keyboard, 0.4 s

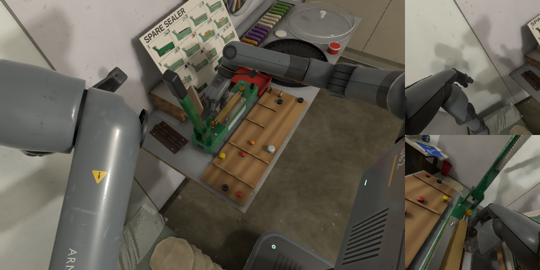R 7 725 603, -2 100 -5, -72 -5 -69, 15, tips 17 24 124, 25 69 125, 6 43 75, -13 40 66. L -241 347 209, 0 100 0, 85 0 -53, 96, tips 17 13 122, 29 -106 123, 6 -107 125, -18 -107 121. Base. Camera 1660, -6 83 56, 100 7 0

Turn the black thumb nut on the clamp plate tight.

R> a23 s9 x1 thumb -1 0 0
